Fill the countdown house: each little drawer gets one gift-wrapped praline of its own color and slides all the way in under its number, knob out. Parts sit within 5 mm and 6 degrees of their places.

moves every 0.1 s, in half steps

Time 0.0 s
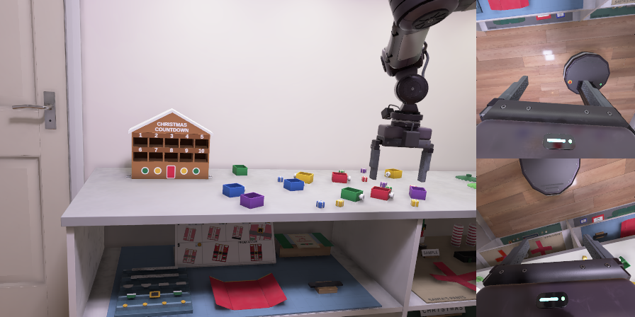C511 R693540498500600500400500496110e749516434 L600549468500600500600500504110e571458405

R502498498 L502498498
B502501503
B508505511
B515510523
B523516534
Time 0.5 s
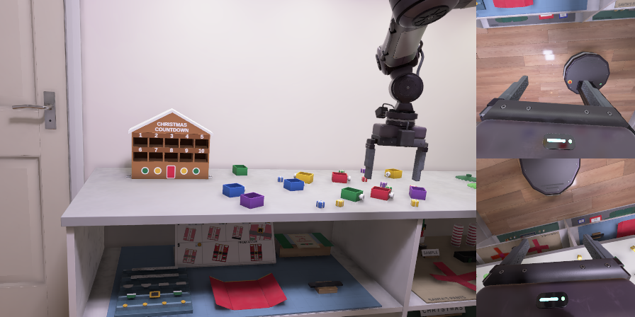C511 R688540500500600500400500493110e745516439 L597549467500600500600500507110e569457404

B530521543
B535525552
B539529560
B544532567
B547534571
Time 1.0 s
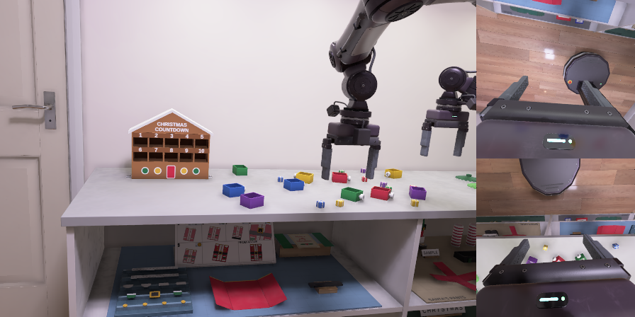C511 R646540516500600500405500469110e721516467 L565549463500600500595500531110e556458395

B548536574
B549537576
B550537576
B549536575
B546534571
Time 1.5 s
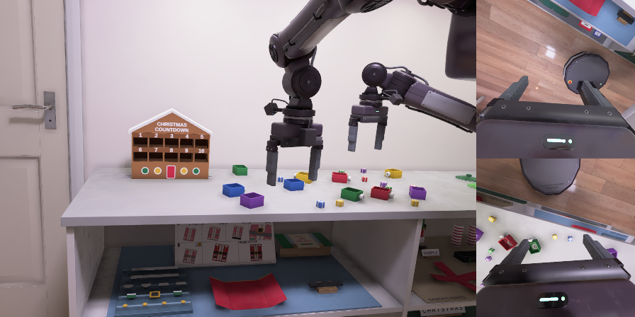C511 R597540521500600500416500445110e679516495 L534549448500600500584500555110e542458378

B542532565
R507498497 B539528559
B534524552
B528520543
B522515532
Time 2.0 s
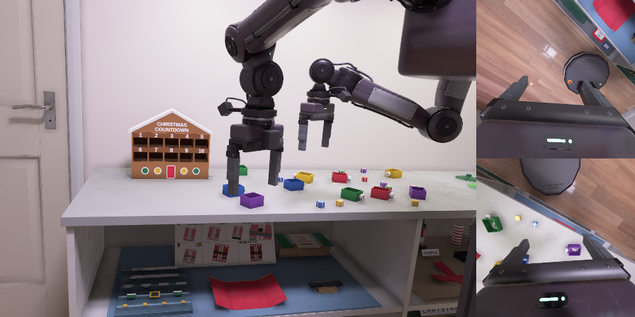C511 R556540514500600500431500428110e643516507 L510549429500600500569500572110e534458363

B515510521
B507505511
L506496499
hold
hold
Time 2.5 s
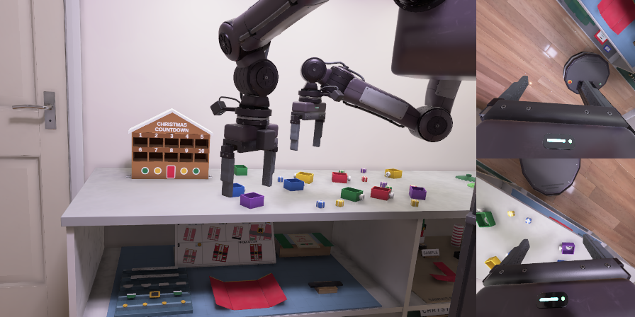C511 R552540512500600500433500426110e636516509 L509549426500600500567500574110e533458360

hold
hold
hold
hold
hold
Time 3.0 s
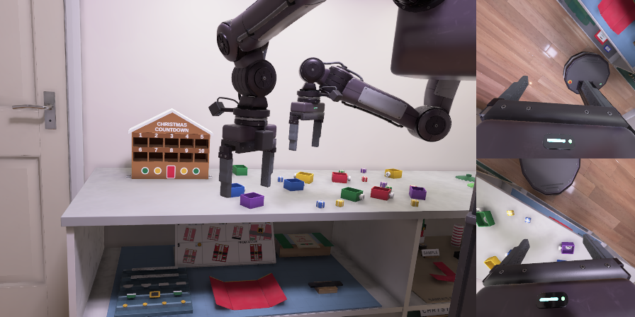C511 R551540513500600500433500426110e636516509 L508549426500600500567500574110e533458361

hold
hold
R502504500 L502504500
R502514500e496516499 L502514500e498514502
R502530500e496532501 L502528500e500534500
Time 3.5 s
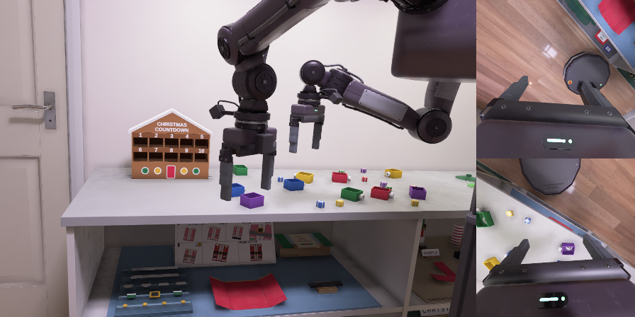C511 R551543513500600500433500426110e636518508 L508552426500600500567500574110e533459361

R502542500e498540502 L504542499e498540502
R502550500e500540500 L502550500e493536503
R504546499e500540498 L502544498e495538503
R504538499e498540500 L502536500e500540500
R502536500e496540501 L504536501e500540500
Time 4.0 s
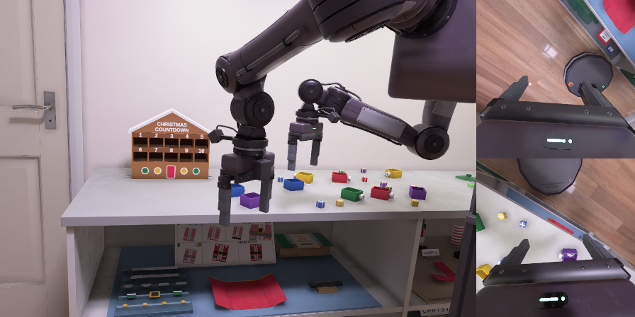C511 R551555513500600500433500426110e637529508 L508564426500600500567500574110e532470361

R502538500e496540501 L504538501e498540502
R502540500e498540500 L502540500e498538502
R502538500e496540499 L502536500e498538502
R504534501e496540499 L502532498e500540500
R504524501e494538501 L502524498e502540498
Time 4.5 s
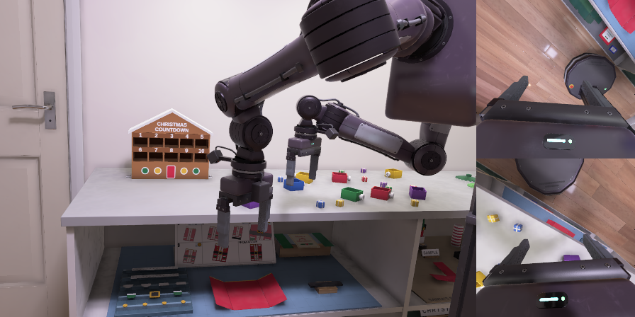C511 R551566513500600500433500426110e636540508 L508575426500600500567500574110e533481361

L504510501e502524498
Le498504502
hold
L502500498
hold
hold
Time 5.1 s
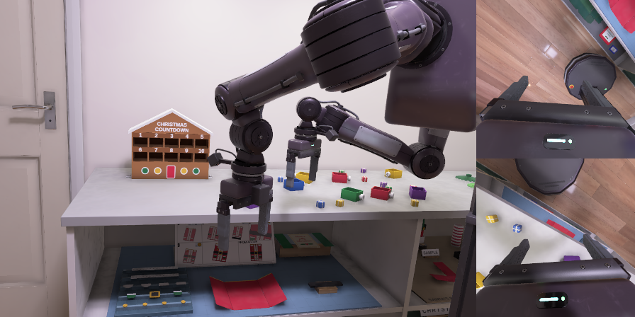C511 R551567513500600500433500426110e636543509 L508576426500600500567500574110e533484361

R502500502502498500500
R496500507503494503500
R491500514509488506500
R487500524514480509500
R481498531518472512500e502496539
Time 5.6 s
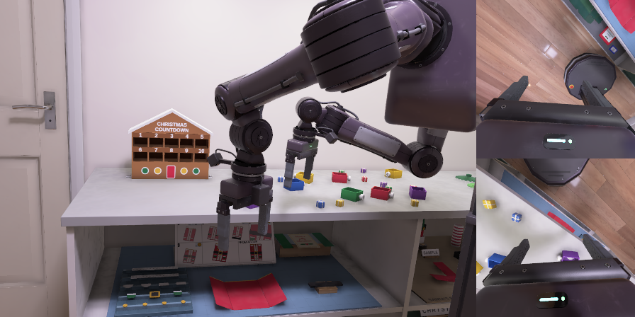C511 R548567517495600508443504418110e636543512 L508576426500600500567500574110e533484361

R475496540522464513500e502494549
R469494547528458512500
R469494551532452511500
R469494557537446510500
R470492561541440507500
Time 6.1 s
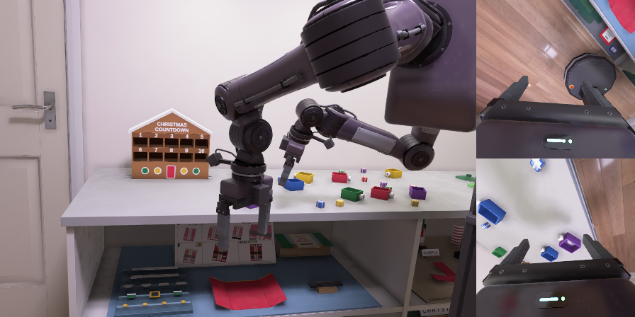C511 R539565531476592531483528405110e638540527 L508576426500600500567500574110e533484361

R472490564544436503500
R474492566545432499500
R479494569548428494500
R488496573552426487500e526444589
R498498577553424483500e534440581
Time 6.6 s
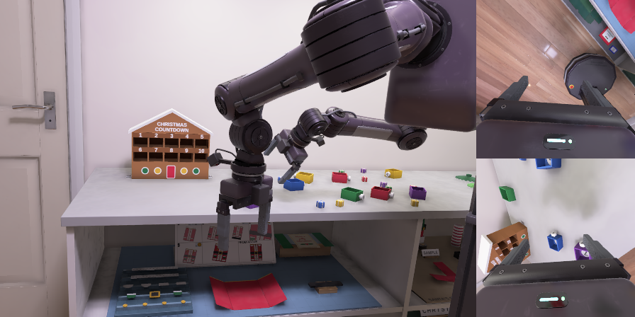C511 R533564550453575546545565439110e643528552 L508576426500600500567500574110e533484361

R509502580554424477500e538432578
R523506585553426471500
R537508592550428466500
R555510596547432463500
R573510598541436460500e558414543
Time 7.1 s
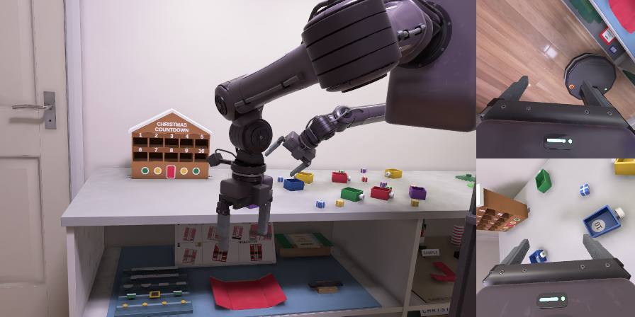C511 R542566576444570544582555517110e656507571 L508576426500600500567500574110e533484361

R591510599538440457500e560410533
R608508599532444456500e568416519
R622504598526452456500e571424505
R638496599521462458500e573426495
R648490593515470460500e571434485
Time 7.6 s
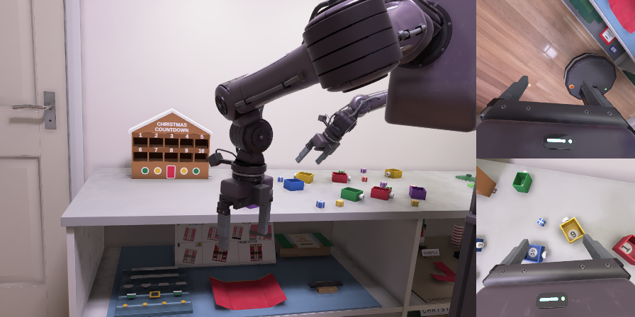C511 R576567604456580540576510565110e676484575 L508576426500600500567500574110e533484361

R651488580510476463500e569444476
R652486561505480468500e568450468
R648484544500482471500
R641486528497484477500
R630488514494486480500
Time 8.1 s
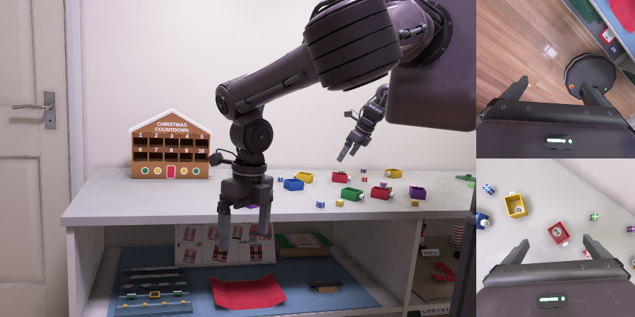C511 R616564617472590534562490578110e696470564 L508576426500600500567500574110e533484361

R621488499491488486500e551484454 Le496496501
R607490488488490489500e547492453
R592494481489492494500e540494455
R581498476491492496500e533500460
R567496475490494498500e531502460
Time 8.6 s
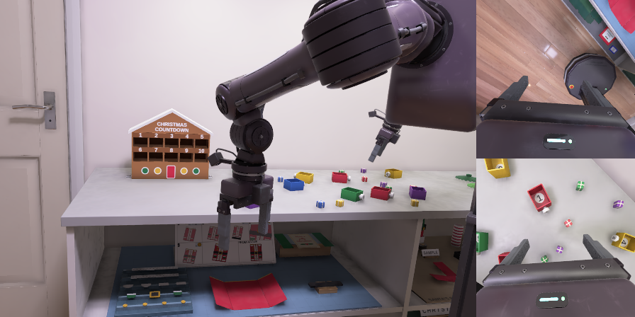C511 R643562613475594523554494584110e709467551 L508576426500600500567500574110e533484361

R553498474492494500500e521502468
R542498476492496500500e520504474
R531498480494498501500
R521500486495498503500
R515500489
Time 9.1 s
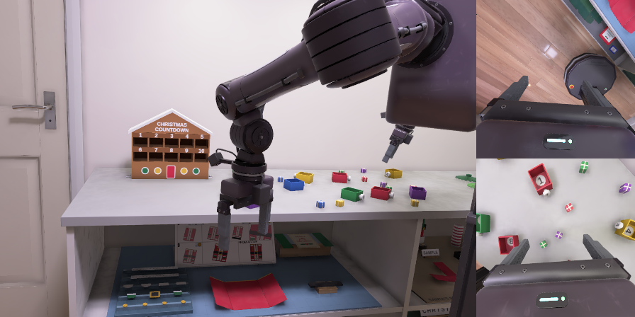C511 R652562608474595516551500586110e713468543 L508576426500600500567500574110e533483361

hold
hold
hold
hold
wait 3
R500512498495500493460
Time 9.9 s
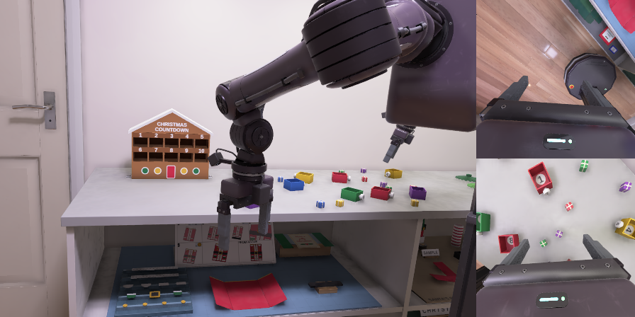C511 R652562608473595516551500586110e714467543 L508576426500600500567500574110e533484361

R498528498491498484460
R496548501485498474460
R496564501480500467500
R496554501484500472460
R498534500490500481460
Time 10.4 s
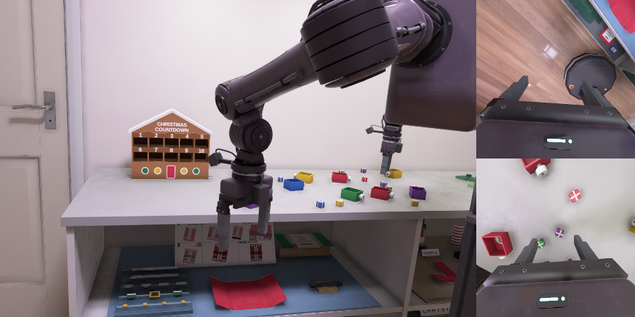C511 R651576609497600501551501586070e700470561 L508576426500600500567500574110e533483361

R503514497496500491463
R503502495499500496500
hold
hold
hold
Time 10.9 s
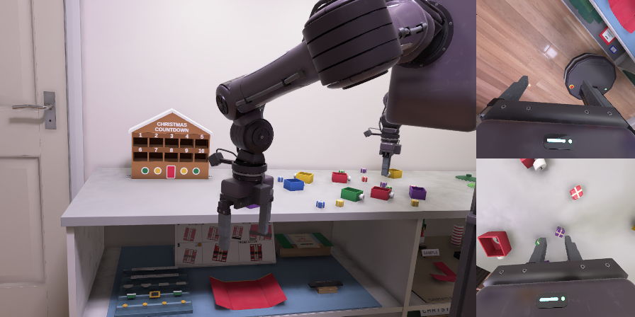C511 R651577608501600500551500586036e697470563 L508576426500600500567500574110e533484361

hold
hold
hold
R502498500500508500500
R502498502500516500500
R503500505500530500500
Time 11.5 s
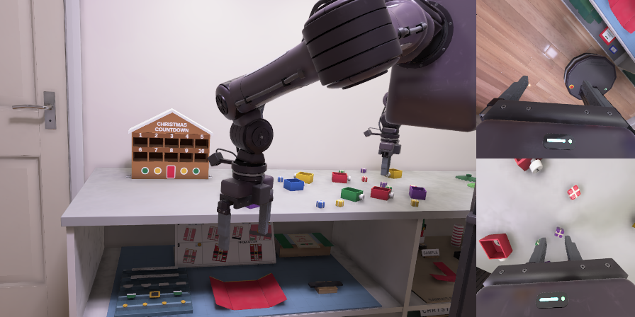C511 R651577608500600500556500583036e696471564 L508576426500600500567500574110e533484361

R505500505502542500500
R505498507502546500500
R505498505500544500500
R503500503500534500500
R502500502500520500500
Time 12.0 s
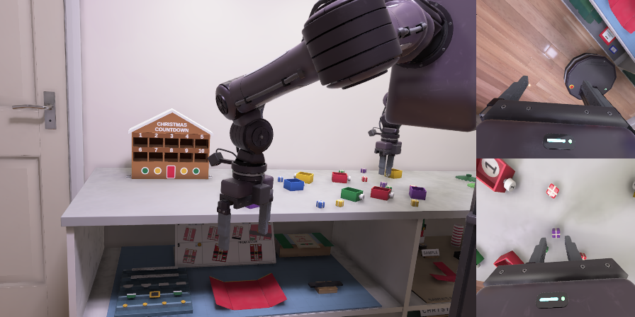C511 R652577610500600500583500556036e696471564 L508576426500600500567500574110e533484361

R502500500500510500500
hold
hold
hold
hold
R502518498
